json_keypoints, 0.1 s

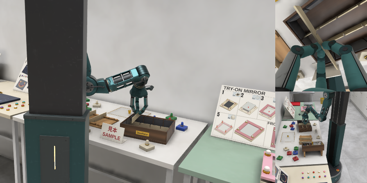R 220 -329 114, 8 -3 -100, -99 -15 -7, 0, tips 0 -7 152, 9 5 152, -6 3 152. Base. Camera -1104 -286 538, 97 -3 -23, -1 -100 6
{"arm": {"points": [210.8, -326.2, 233.2, 230.2, -327.9, 114.3, 210.4, -331.0, 112.8], "thumb": [0.0, -6.5, 151.6], "index": [9.3, 5.4, 152.2], "middle": [-6.1, 3.5, 151.9]}, "base": [0.0, 0.0, 0.000]}

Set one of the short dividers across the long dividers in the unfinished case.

{"arm": {"points": [208.7, -327.8, 230.6, 232.4, -329.5, 112.2, 205.1, -333.9, 110.0], "thumb": [0.0, 8.5, 143.0], "index": [-11.9, -6.6, 137.9], "middle": [12.6, -7.3, 138.3]}}
